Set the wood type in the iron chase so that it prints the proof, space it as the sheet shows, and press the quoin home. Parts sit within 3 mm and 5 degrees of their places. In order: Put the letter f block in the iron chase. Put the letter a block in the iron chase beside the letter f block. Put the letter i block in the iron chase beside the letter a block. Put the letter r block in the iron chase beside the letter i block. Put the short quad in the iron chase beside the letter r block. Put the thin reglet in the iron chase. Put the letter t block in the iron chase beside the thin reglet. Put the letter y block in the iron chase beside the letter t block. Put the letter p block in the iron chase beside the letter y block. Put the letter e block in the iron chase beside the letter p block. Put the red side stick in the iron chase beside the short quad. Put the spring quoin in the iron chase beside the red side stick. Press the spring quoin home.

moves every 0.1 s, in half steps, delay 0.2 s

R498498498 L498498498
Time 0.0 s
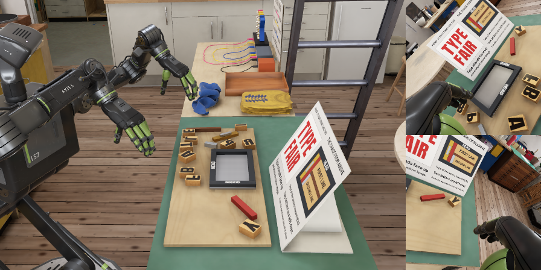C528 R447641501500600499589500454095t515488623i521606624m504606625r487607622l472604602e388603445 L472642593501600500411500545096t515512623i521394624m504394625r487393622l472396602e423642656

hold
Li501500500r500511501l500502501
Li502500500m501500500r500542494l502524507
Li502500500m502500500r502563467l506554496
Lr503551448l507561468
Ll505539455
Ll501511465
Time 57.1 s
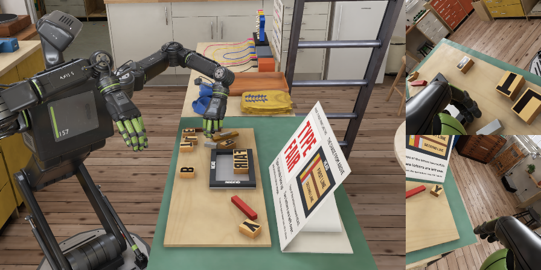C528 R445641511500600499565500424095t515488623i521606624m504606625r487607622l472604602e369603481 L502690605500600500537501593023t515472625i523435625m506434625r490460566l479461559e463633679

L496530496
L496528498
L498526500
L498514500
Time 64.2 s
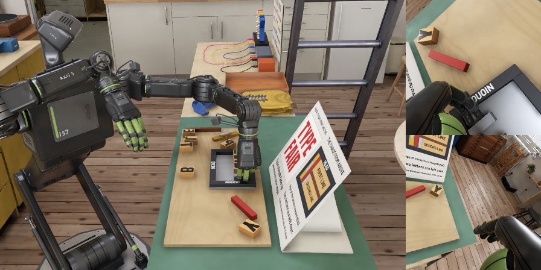C528 R445641510500600499565500424095t515488623i521606624m504606625r487607622l472604602e369603481 L527694544502588547503453588018t515470625i524437626m506438624r490457555l478458551e497646611

L500512524
L500510524
L498508522m500492504
L498506518
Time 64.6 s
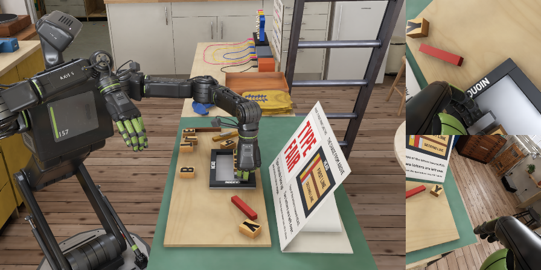C528 R445641511500600499565500424095t515488623i521606624m504606625r487607622l472604602e369603482 L528694547503585553504447584016t516469624i524437626m506440623r490457555l478458551e497645607

L499506510m500490505
L498506500m500489505
L499494492
L497474490m501487506
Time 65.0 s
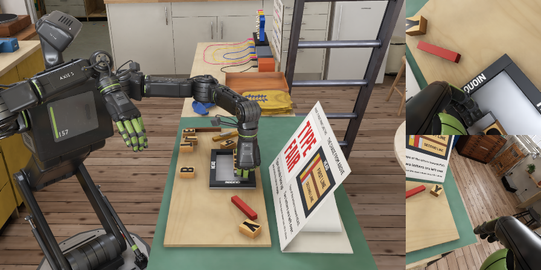C528 R445641511500600499565500424095t515488623i521606624m504606625r487607622l472604602e369603481 L528694549503584553504446584016t516469624i524437626m506441622r490457555l478458551e497646610

L495468489
L494478495m501501500r500501502l500501501
Lm500506498r500502504l500502504
Lm500507497r500504505l501503504
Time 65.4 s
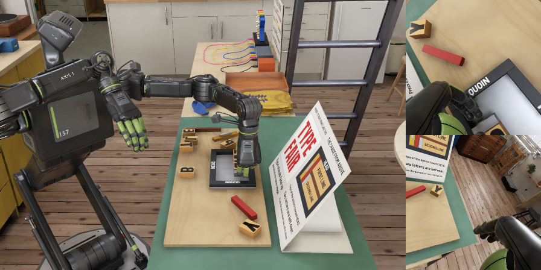C528 R445641511499600499565500424095t515488623i521606624m504606625r487607622l472604602e369603481 L527690547502584554504446584022t516469624i524437626m506429628r490457556l478458551e497644607

L498496500t499501500r500502506l501501505
Lr500501503 B497497500
Lr500500502l500500503 B488488500
Lr500500502 B478477500
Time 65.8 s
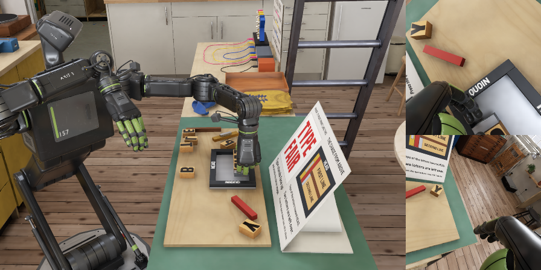C528 R445641511499600499565500424095t515488623i521606624m504606625r487607622l472604602e369603481 L527690547502584554504446584018t515470624i524437626m506436625r490460562l479461556e497644607

Ll500500502 B470469501
L488490501500500498500r500500502 B466466501
Lr500500502 B469469500
B478478500
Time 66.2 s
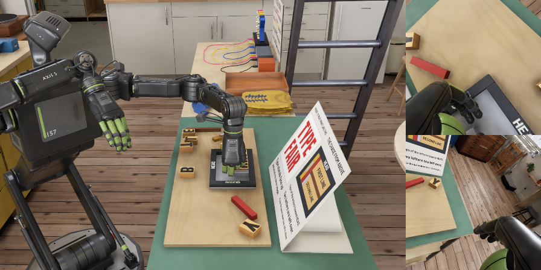C528 R430641512500600499565500424095t515488623i521606624m504606625r487607622l472604602e356603482 L512689548502584554503446584019t515470624i524437626m506436625r490460564l478461559e485644609

B491490500
hold
hold
hold
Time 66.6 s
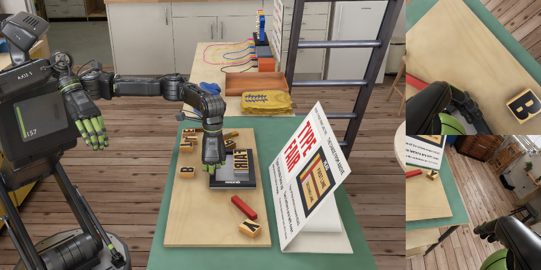C528 R418641513500600499565499424095t515488623i521606624m504606625r487607622l472604602e343603483 L500689549503584554503446584019t515470624i524437626m507436625r490460566l478461559e471644609

L492492501
hold
hold
hold
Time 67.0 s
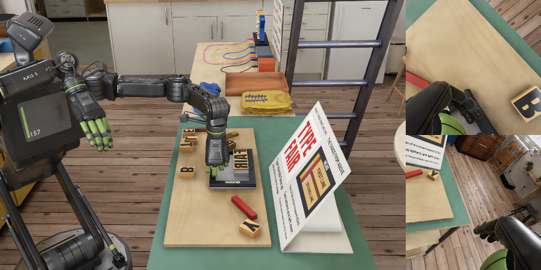C528 R420641512499600499565500424095t515488623i521606624m504606625r487607622l472604602e344603483 L502690549502584554503446584019t515470624i524437626m507436625r490460566l478461559e472644609

hold
hold
L495490530490500499500
L492484564478500500500
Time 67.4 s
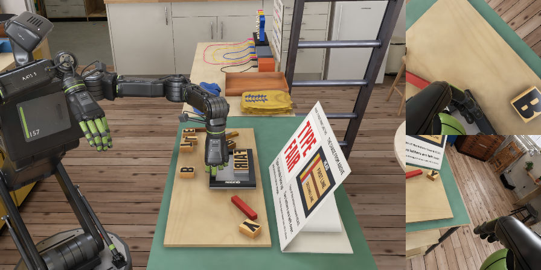C528 R420641512499600499565500424095t515488623i521606624m504606625r487607622l472604602e344603483 L502690549502584554503446584019t515470624i524437626m507436625r490460566l478461559e472644609

L493480596470498501500
L491480612466498503500
L491480616466498503500
L489484615468498501500
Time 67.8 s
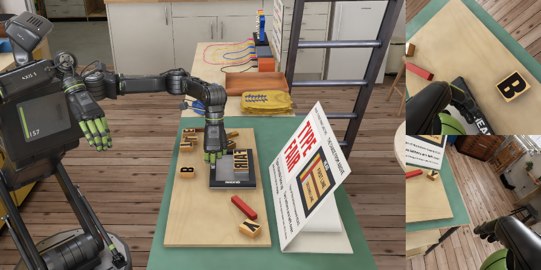C528 R420641513500600499565500424095t515488623i521606624m504606625r487607622l472604602e344603483 L501687563502592539503461592019t515470624i524437626m507436625r490460566l478461559e471645628

L489488615472498501500
L491490616476498502500
L491494616478500502500
L491500616482500502500e426476579
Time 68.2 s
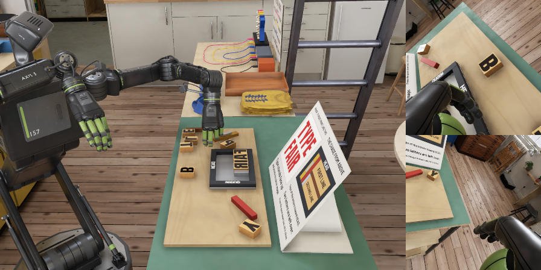C528 R420641513500600500565500424095t515488623i521606624m504606625r487607622l472604602e343603483 L499685588501599517502483599019t515470624i524437626m507436625r490460566l478461559e459642659

L491502616486498501500
L491504614488498501500
L491508612492498501500
L494512608494498501500
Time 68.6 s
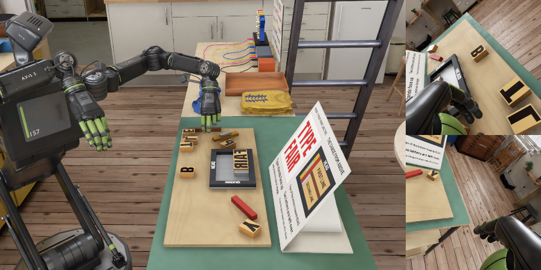C528 R420641513500600500565500424095t515488623i521606624m504606625r487607622l472604602e343603483 L498685613501600504502496600019t515470624i524437626m507436625r490460566l478461559e443636677

L493512592
L493508570
L496504538
hold
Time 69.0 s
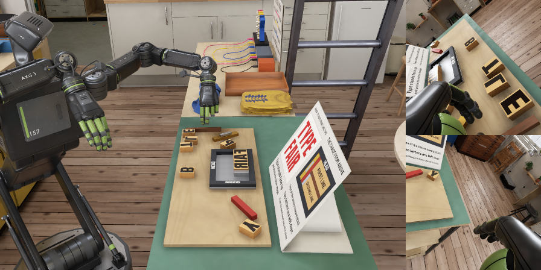C528 R419641513500600499565500424095t515488623i521606624m504606625r487607622l472604602e343603483 L496688635500600499501501600019t515470624i524437626m507436625r490460566l478461559e431634685

hold
hold
hold
hold
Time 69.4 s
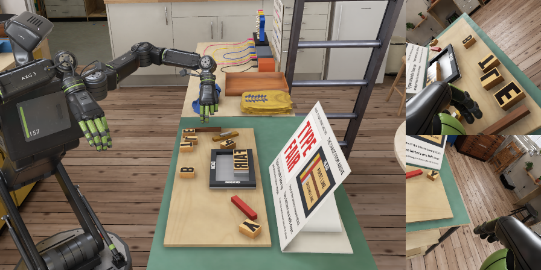C528 R419641513500600499565500424095t515488623i521606624m504606625r487607622l472604602e343603483 L496689638500600500501500600019t515470624i524437626m507436625r490460566l478461559e430634686

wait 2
L492514497
L488530497
L490534499
L494532499
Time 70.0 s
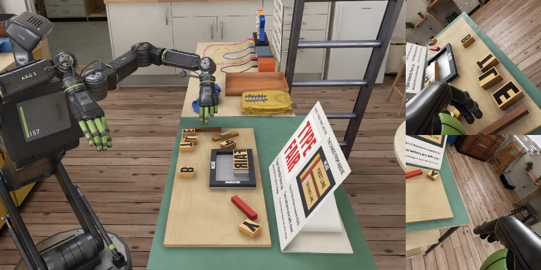C528 R420641513500600499565500424095t515488623i521606624m504606625r487607622l472604602e343603483 L495691638500600500501500600019t515470624i524437626m507436625r490460566l478461559e430634686

L498530498
L498526498
L498516500
hold
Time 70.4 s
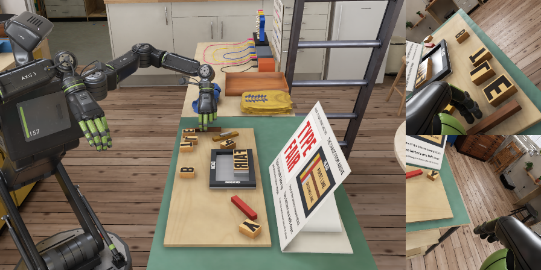C528 R420641513500600499565500424095t515488623i521606624m504606625r487607622l472604602e343603483 L495699637500600500501500600019t515470624i524437626m507436625r490460566l478461559e430635686

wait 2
Lt500496500i500506500m500505500
hold
Lt500496500i499506500m500505500
Lt500496500i499507499m500505500
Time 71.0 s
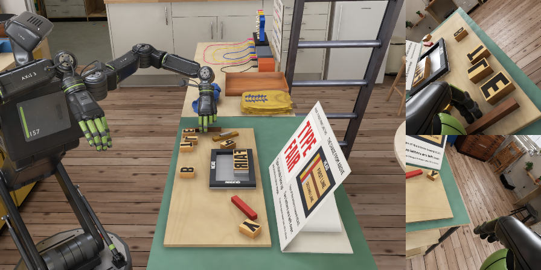C528 R419641513500600499565500424095t515488623i521606624m504606625r487607622l472604602e343603483 L494700638500600500501500600017t515470624i524438626m507437625r490460566l478461559e430635686

Lt500501500i500502499m500505500
Lt500499500i500502499m500501500
Lt501492498i499504499m500502499r500499499
Lt502484495i498507498m499504497r500500497l501500498
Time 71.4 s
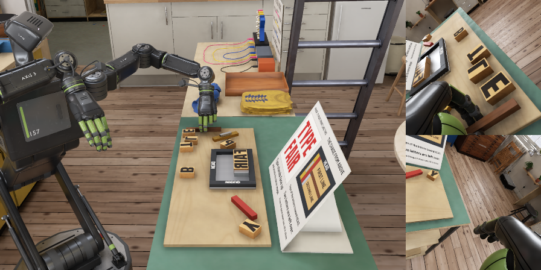C528 R419641513500600499565500424095t515488623i521606624m504606625r487607622l472604602e343603483 L494700638500600500501500600009t515468625i524443626m507443626r490460566l478461559e430635686

Lt502481493i498509497m499507496
Lr500500497l501499497
Lt502483494i498510496m500508496r500500497
Lr500500497l500500498
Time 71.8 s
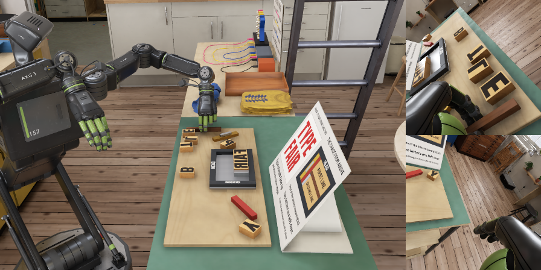C528 R420641513500600499565500424095t515488623i521606624m504606625r487607622l472604602e343603483 L494700638500600500501500600007t515465624i524444626m506443625r490460564l479461558e430635686

Lr500500497l500500498
hold
Lr500499497l500499498
L498482498
L498454498
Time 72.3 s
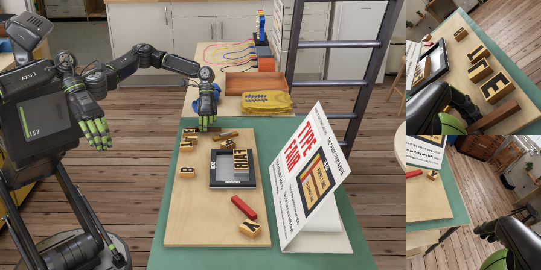C528 R420641513500600499565500424095t515488623i521606624m504606625r487607622l472604602e343603483 L494700638500600500501500600007t515465624i524444626m507443625r490460559l479460554e430635686

L504438482500490500500r500499498l500499498
L513440451500470500500
L518452421502454500500
L523468404502442500500r499498499
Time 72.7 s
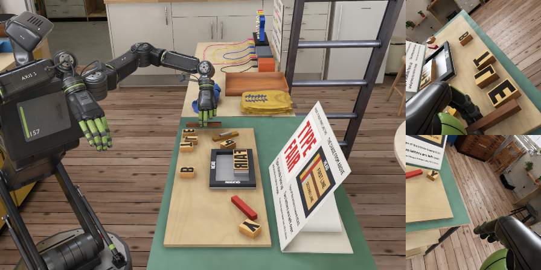C528 R420641513500600499565500424095t515488623i521606624m504606625r487607622l472604602e343603483 L495692636500600500498500600007t515465624i524444626m507443625r490459557l478459553e429634686

L526480398500436500500
L524488402500440500500
L521494406500444500500
L521500408500444498500
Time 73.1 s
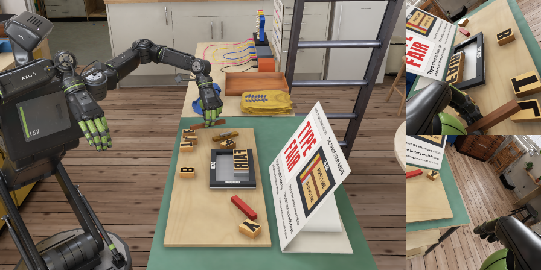C528 R419641513500600499565500424095t515488623i521606624m504606625r487607622l472604602e343603483 L500685617500600501458499591007t515465624i523444626m507443625r490457556l478458551e432629683

L521504408500444498500
L523506406500442500500
L526510402500440498500
L528512402500438498500
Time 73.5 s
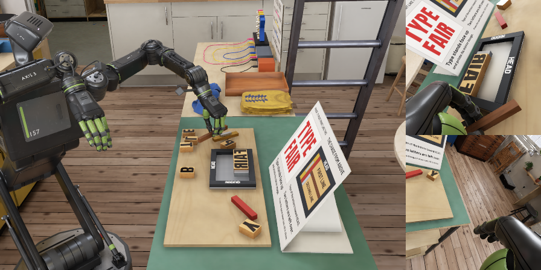C528 R420641513500600499565500424095t515488623i521606624m504606625r487607622l472604602e343603483 L505685597499600501425499566007t515465624i523444626m507443625r490457556l478458551e444630675

L525514404500438498500
L523514412500444498500
L517512427502454498500
L508506457502472498500
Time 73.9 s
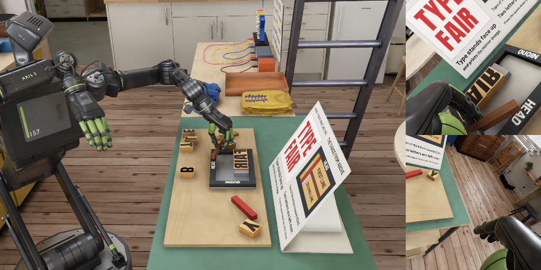C528 R420641513500600499565500424095t515488623i521606624m504606625r487607622l472604602e343603483 L511688576499600500404499526007t515465624i523444626m507443625r490457556l478458551e462648655

L500500484
hold
L498496502500500500500
hold
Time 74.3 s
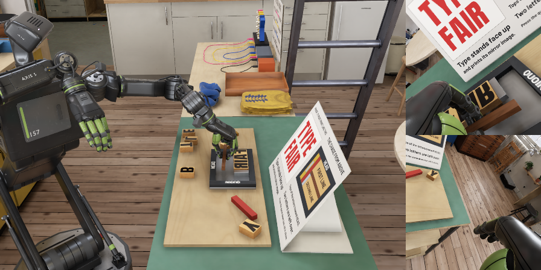C528 R420641512499600500565500424095t515488623i521606624m504606625r487607622l472604602e343603483 L514690565500600500400500504007t515465624i523444626m507443625r490457556l478458551e467656639

L498498500
L492508499500496500500
L488520501502490500500
L490524501502492500500
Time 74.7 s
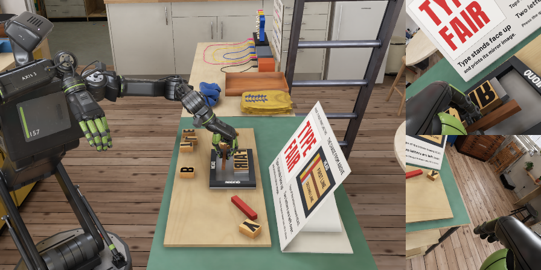C528 R420641513499600499565500424095t515488623i521606624m504606625r487607622l472604602e343603483 L514690566500600500400500504007t515465624i523444626m507443625r490457556l478458551e467656639

L494522501500496498500
L496520504
L498516504500500500500
L497510508
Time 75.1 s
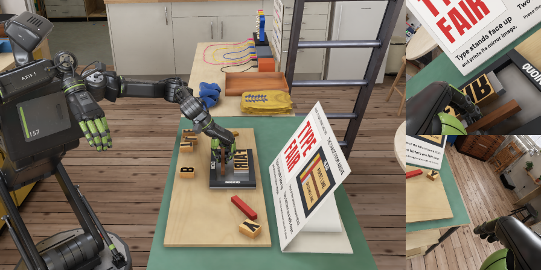C528 R420641512500600499565500424095t515488623i521606624m504606625r487607622l472604602e343603483 L512695566500600500400500499007t515465624i523444626m507443625r490457556l478458551e467658639

L499502510
L499498508
L498498504
hold
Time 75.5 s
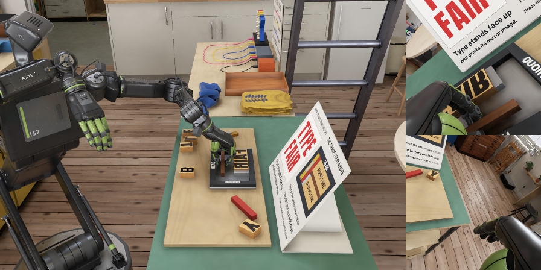C528 R420641512500600499565500424095t515488623i521606624m504606625r487607622l472604602e343603483 L512698567500600500400500499007t515465624i523444625m507443625r490457556l478458551e466658641

hold
Lt502490497i499505498m499505498
Lt500498500i500501500m500501500
Lt500502500i500498500m500498500
Lt500504500i500496500m500496500
Lt500507500i500490500m500492500r500501501l500501501
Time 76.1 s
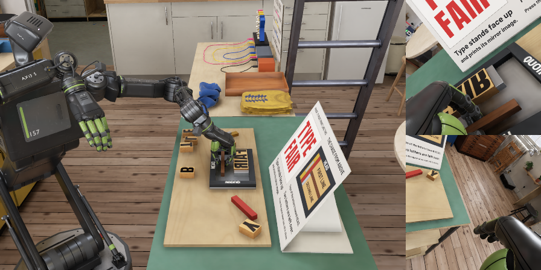C528 R420641512500600499565500424095t515488623i521606624m504606625r487607622l472604602e343603483 L512698567500600500400500499008t515466624i524444626m507443625r490457556l478458551e466658641

Lt499508500i500491500m500492500r500501502l500500503
Lt499509501i500495500m499490501r500502506l500501504
Lt499511501m499489502r500501504l501503504
Lt499512501m499488502r500503504l501502505
